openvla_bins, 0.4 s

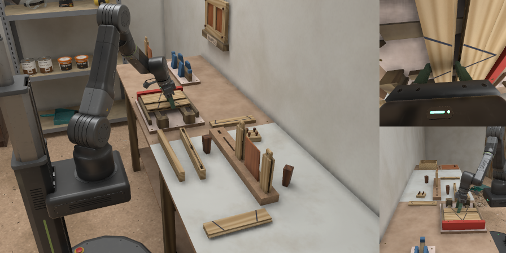R -95 -119 1827, 22 74 64, -34 -55 76, 62. Base. Camera 864, -1 -87 -50

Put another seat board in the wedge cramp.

125 120 133 153 118 131 143 128 128 128
